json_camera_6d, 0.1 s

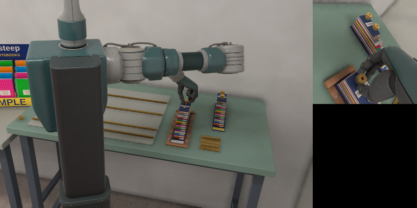R 136 -15 1484, -4 88 48, 96 -9 26, 11, tips 12 34 124, 24 61 126, 6 58 124, -10 43 56, -22 42 51. Base. Camera 768, 4 -88 -48
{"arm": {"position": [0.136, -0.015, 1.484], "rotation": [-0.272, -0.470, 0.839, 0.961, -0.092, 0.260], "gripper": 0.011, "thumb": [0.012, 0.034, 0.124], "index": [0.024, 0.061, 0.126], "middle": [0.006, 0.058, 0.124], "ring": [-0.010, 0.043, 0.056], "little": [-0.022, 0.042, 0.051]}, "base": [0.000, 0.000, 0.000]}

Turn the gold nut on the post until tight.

{"arm": {"position": [0.135, -0.015, 1.485], "rotation": [0.108, -0.470, 0.876, 0.993, 0.091, -0.073], "gripper": 0.000, "thumb": [0.022, 0.050, 0.119], "index": [0.022, 0.050, 0.122], "middle": [0.006, 0.055, 0.123], "ring": [-0.011, 0.043, 0.056], "little": [-0.021, 0.041, 0.051]}, "base": [0.000, 0.000, 0.000]}
